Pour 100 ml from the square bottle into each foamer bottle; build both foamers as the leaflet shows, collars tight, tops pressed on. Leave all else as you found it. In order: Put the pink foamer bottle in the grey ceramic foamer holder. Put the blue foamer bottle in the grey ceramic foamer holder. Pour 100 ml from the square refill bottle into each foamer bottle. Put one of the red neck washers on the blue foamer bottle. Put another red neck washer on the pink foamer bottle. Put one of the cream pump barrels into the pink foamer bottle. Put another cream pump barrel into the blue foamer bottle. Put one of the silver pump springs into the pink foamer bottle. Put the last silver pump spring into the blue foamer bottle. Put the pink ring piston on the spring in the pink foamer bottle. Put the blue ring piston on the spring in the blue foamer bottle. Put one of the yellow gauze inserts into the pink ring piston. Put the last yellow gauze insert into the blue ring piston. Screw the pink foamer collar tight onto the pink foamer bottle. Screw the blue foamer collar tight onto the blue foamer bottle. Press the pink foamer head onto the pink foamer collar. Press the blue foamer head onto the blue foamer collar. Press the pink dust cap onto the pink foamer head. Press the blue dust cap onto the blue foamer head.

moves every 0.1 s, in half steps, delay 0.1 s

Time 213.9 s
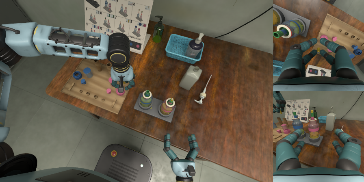C565 R547645263502507600600500498081t518451631i519549631m481549631r481451631e528609141 L493630317499600500400499496005t519511631i519489631m481489631r481511631e422562308

L609458488501482498500m500503499e604484491
L585476491501486498500r500496499
L558496493501490498500
L530506495
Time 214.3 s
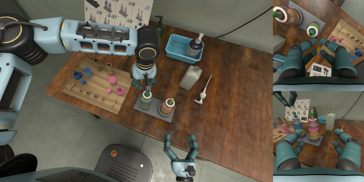C565 R547645263502507600600500498081t518451631i519549631m481549631r481451631e528609141 L511624315499600500401499485005t519511631i519489631m481489631r481511631e437561307

Lm500504499
L500502500
hold
Lm500504499
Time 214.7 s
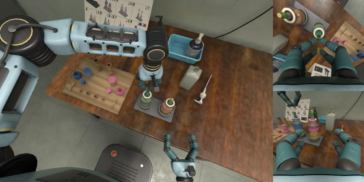C565 R547645263502507600600500498081t518451631i519549631m481549631r481451631e528609141 L514625315500600500401500484005t519511631i519489631m481489631r481511631e438561307

Lr500496499
hold
hold
hold
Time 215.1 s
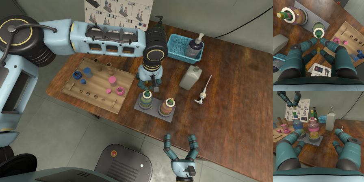C565 R547645263502507600600500498081t518451631i519549631m481549631r481451631e528609141 L514625315500600500401500484005t519511631i519489631m481489631r481511631e438561307

hold
L496498499r500495499
hold
hold
